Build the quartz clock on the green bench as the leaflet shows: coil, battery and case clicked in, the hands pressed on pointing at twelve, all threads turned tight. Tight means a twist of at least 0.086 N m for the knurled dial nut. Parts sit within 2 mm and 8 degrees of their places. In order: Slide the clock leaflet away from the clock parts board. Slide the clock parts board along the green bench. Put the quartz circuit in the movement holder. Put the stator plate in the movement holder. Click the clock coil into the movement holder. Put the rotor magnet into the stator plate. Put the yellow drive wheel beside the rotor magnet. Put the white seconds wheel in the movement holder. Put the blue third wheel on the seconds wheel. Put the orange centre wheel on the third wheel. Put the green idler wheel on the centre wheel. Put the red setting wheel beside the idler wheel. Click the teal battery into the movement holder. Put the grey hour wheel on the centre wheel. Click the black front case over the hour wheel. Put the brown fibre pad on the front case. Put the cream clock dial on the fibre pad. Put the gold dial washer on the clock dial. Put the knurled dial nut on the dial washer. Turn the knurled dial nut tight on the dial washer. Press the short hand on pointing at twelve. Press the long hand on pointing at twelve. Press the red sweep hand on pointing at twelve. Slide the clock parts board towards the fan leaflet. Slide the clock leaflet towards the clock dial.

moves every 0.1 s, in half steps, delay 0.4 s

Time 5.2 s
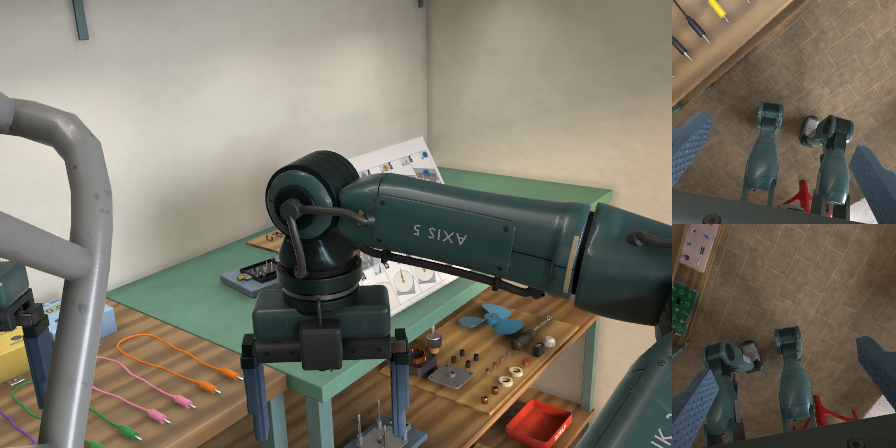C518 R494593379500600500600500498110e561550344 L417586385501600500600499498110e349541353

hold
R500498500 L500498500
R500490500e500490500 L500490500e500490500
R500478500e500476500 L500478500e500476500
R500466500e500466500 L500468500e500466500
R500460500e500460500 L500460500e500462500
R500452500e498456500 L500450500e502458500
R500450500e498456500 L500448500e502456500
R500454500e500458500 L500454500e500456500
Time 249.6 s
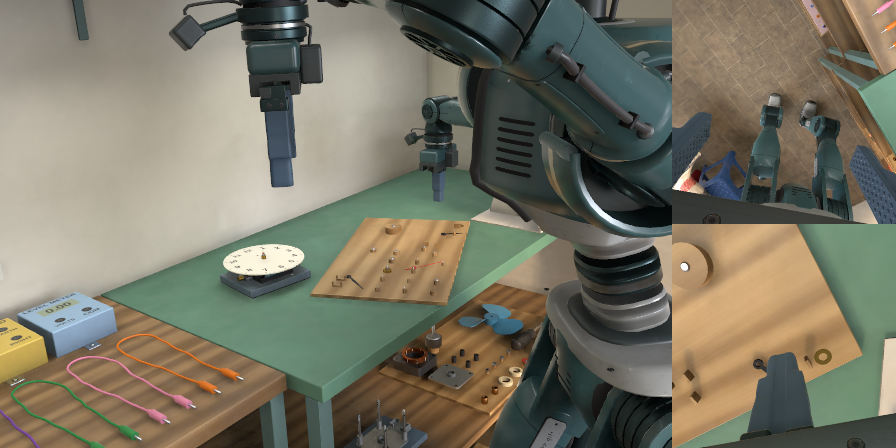C518 R557623648499600499556501583000e595566585 L485544423500600501497499600110e522500358

R500518500
hold
hold
hold
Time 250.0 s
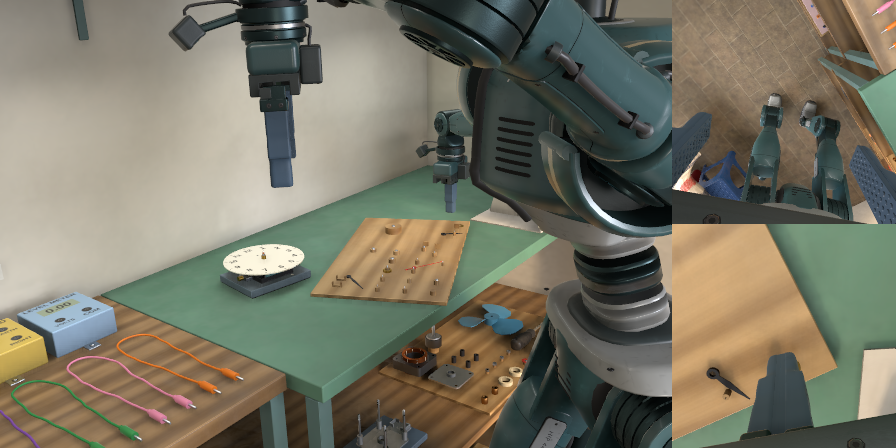C518 R564633654499600499552501586000e592567585 L485544423500600501497499600110e522500358

R500514500500504500500
R500530503501510501500
R500530503
R500522500
R500512500
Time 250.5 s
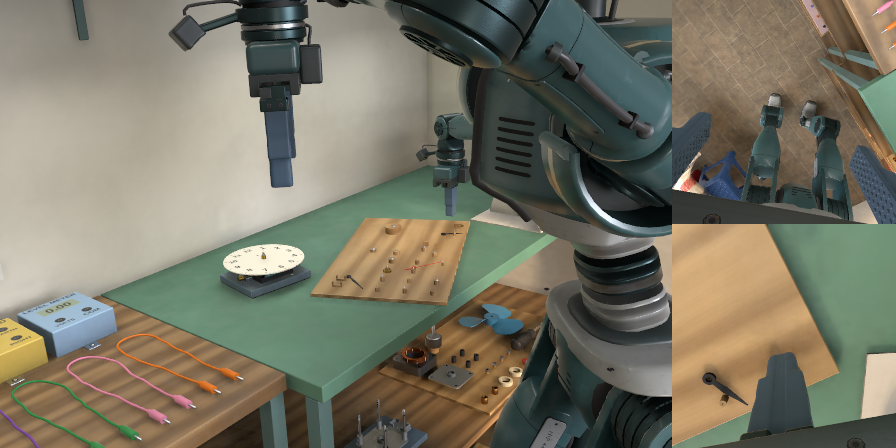C518 R565634654499600499552501586000e592568585 L485544423500600501497499600110e522500358

R500508500
R503504500
R504504498
R507504495
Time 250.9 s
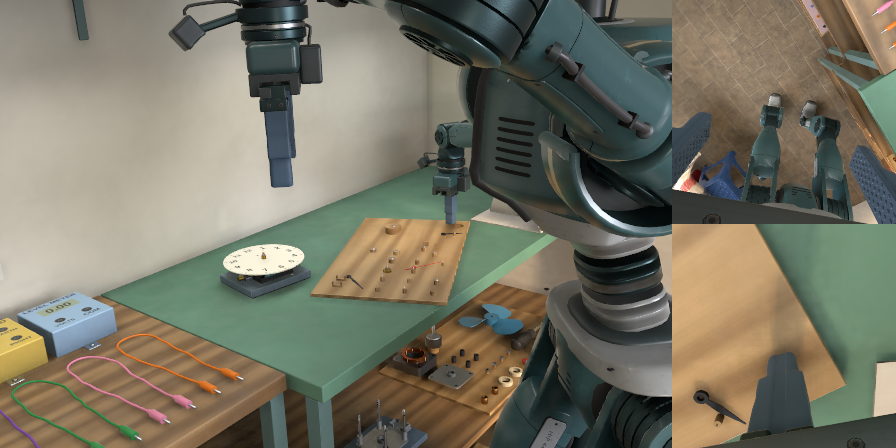C518 R565640654499600500556501583000e590570585 L485544423500600501497499600110e522500358

R510504495
R512504492
R515504492
R518504489
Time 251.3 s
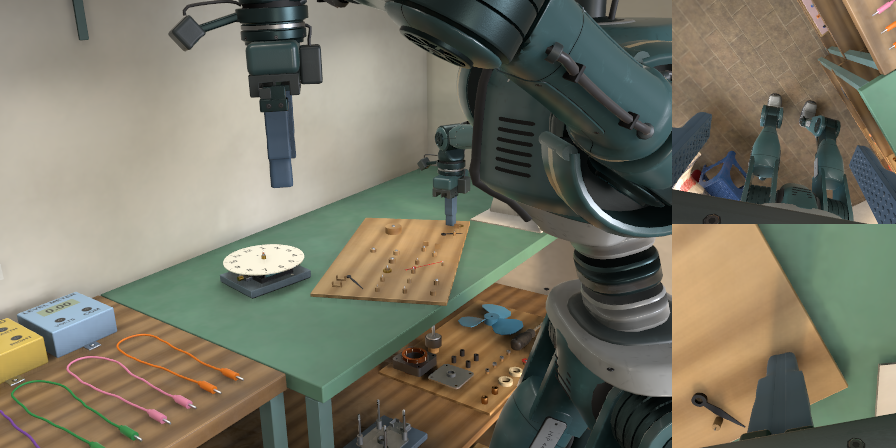C518 R565641654499600500555501583000e590570585 L485544423500600501497499600110e522500358

R521504486
R518504489
R515502492
R508504494
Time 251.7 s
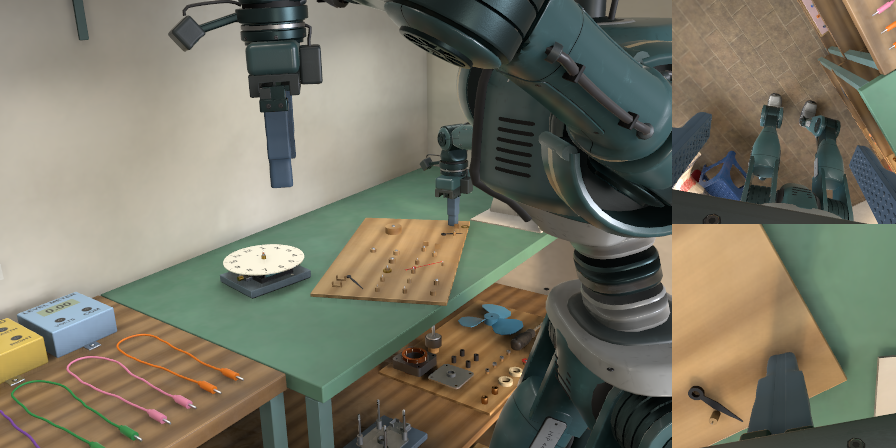C518 R566641653499600500555501583000e592570584 L485544423500600501497499600110e522500358

R507504495
R507504495499502499500
hold
hold
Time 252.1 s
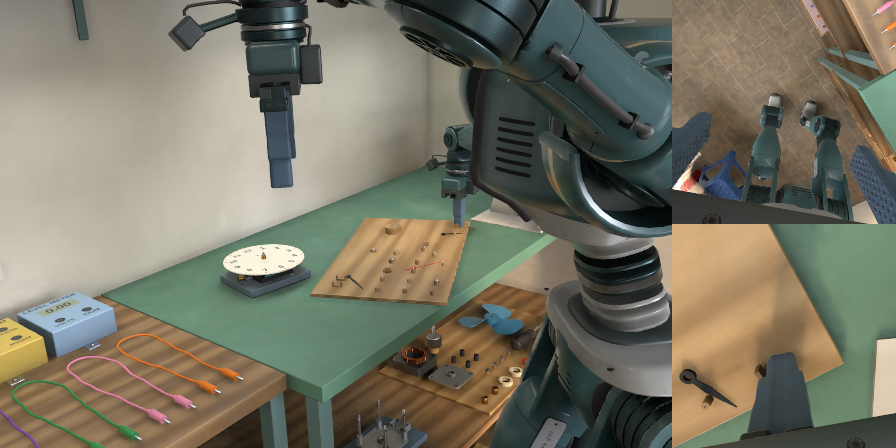C518 R570641651499600500555501583000e596571582 L485544423500600501497499600110e522500358

R503492497500498500527
R506480497500494500500
R512476492500476500500
R522480488500460500500
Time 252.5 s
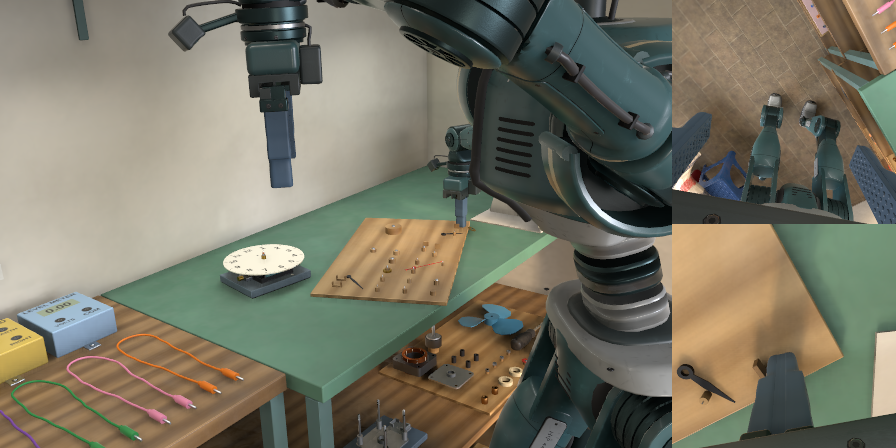C518 R570641650499600500556501583000e597571582 L485544423500600501497499600110e522500358

R525488485500460500500
R521498486500468500500e518512484
R511502494499482501500
hold
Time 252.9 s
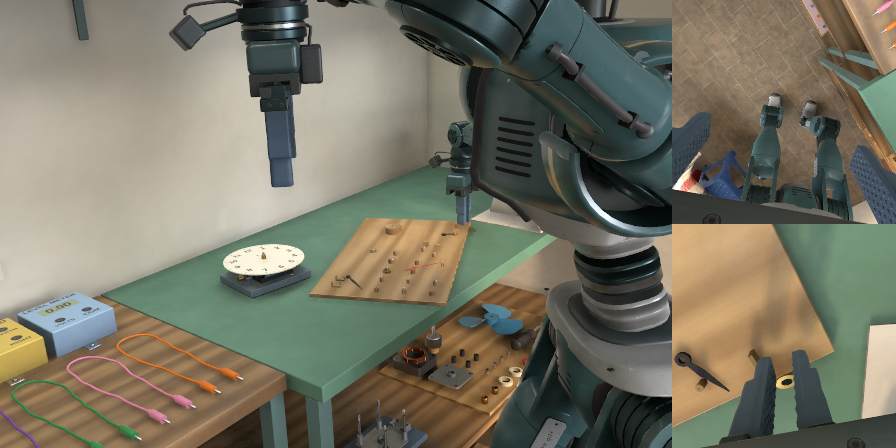C518 R573638649500600500549500587020e600570581 L485544423500600501497499600110e522500358

hold
hold
R499494501501520499473
R494486503501542499500
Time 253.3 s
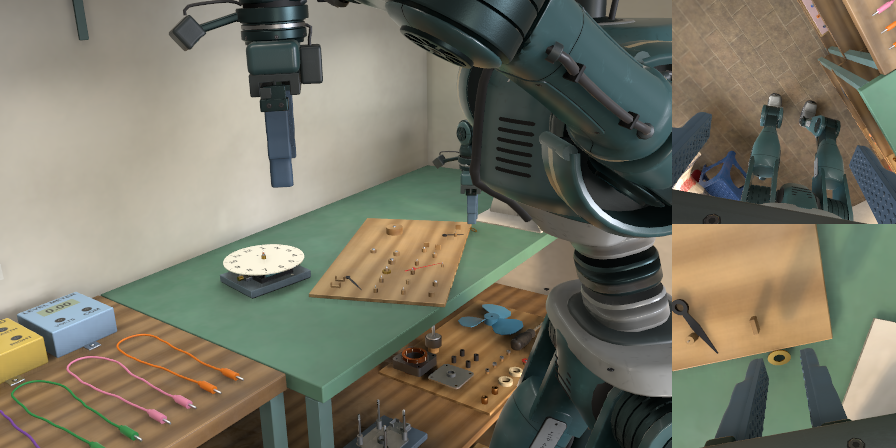C518 R577636647499600500528500596027e604571578 L485544423500600501497499600110e522500358

R490488508500552500500
R485494511500554500500
R484498512500552500500
R488500510500546500500
